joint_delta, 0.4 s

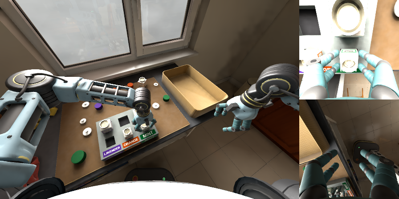R joints 113 93 -103 136 -84 97 39, 324 -323 193, 0 0 -100, -100 -9 0, 53, tips 19 -35 131, 19 34 131, -19 34 131, -19 -34 131. L joints 91 24 -106 113 -95 75 24, 363 26 71, 0 0 -100, 41 -91 0, 43, tips 19 29 130, 19 -30 131, -19 -30 131, -19 30 131. Torso joints 635. Base. Head 0 51. Camera 129 -2 580, 63 0 -78, 0 -100 0

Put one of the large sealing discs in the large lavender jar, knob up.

R496502495502493494499501i500500500m500501500r500499500 L529510530515539528497510t500505500i500495500m500494500r500504500 T504 B500500500
